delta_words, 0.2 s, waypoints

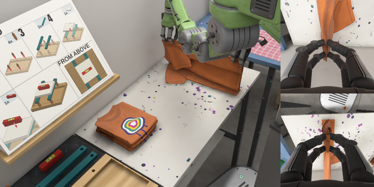R 374 769 1124, -10 99 2, -61 -5 -79, 0, tips 18 -7 147, 18 8 147, -18 7 146, -18 -10 146. L 87 765 1344, -4 100 3, -61 0 -79, 1, tips 19 5 147, 18 -12 147, -18 -10 147, -18 8 147. Base. Camera 1735, -5 63 77, 100 8 0

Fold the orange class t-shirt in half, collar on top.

R right 0t500524486i500465478m500466478r500534479 L right 0 tipaway 0 close 1t500476486i500536478m500536478r500464477 B500500500
